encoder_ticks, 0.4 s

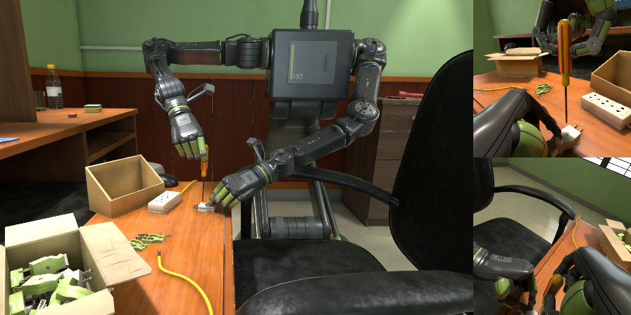R joints 78 90 -104 111 96 -26 7, 405 -353 141, -4 32 -95, 98 20 2, 5, tips 17 31 108, 18 57 109, 7 45 63, -10 43 56, -22 41 51. L joints 47 -16 -96 48 -14 -6 112, 404 -331 27, -14 -67 -73, -80 51 -31, 0, tips 18 -38 120, 19 -49 124, 6 -45 63, -10 -43 56, -22 -42 51. Torso joints 269. Camera 1155 -299 342, -97 4 -24, 4 100 1
2939,3068,867,3313,3140,1758,2124,5,17,31,108,18,57,109,7,45,63,-10,43,56,-22,41,51,2588,1871,959,2593,1889,1976,3318,0,18,-38,120,19,-49,124,6,-45,63,-10,-43,56,-22,-42,51,269

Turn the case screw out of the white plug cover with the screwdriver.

2920,3092,860,3425,2592,1725,2807,0,16,31,106,20,48,104,7,45,64,-10,43,56,-22,41,52,2586,1871,960,2591,1887,1976,3317,0,16,-36,121,19,-46,122,6,-44,64,-11,-42,56,-21,-41,51,269
